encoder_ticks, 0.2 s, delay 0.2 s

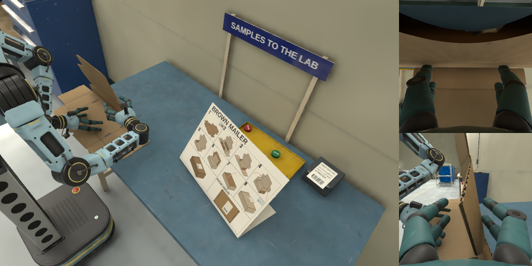R joints 0 29 -14 87 121 -74 -10, 410 -102 148, 8 100 0, 100 -8 1, 59, tips 18 -38 131, 19 38 131, -19 39 131, -19 -38 131. L joints 49 6 -129 101 -16 -106 37, 332 9 29, 90 1 -44, -1 100 0, 112, tips 19 66 131, 19 -67 132, -19 -66 131, -19 66 131. Torso joints 774. Base. Camera 18 -972 956, 51 45 -73, 71 -70 6
2050,2383,1889,3043,3426,1201,1940,59,18,-38,131,19,38,131,-19,39,131,-19,-38,131,2601,2119,575,3195,1864,844,2467,112,19,66,131,19,-67,132,-19,-66,131,-19,66,131,774,0,0,2048

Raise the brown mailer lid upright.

2021,2377,1898,3025,3397,1107,1688,59,18,-38,130,19,37,131,-19,35,131,-19,-38,131,2600,2118,573,3186,1864,854,2468,101,21,60,133,19,-66,131,-19,-66,131,-19,66,131,774,0,0,2048
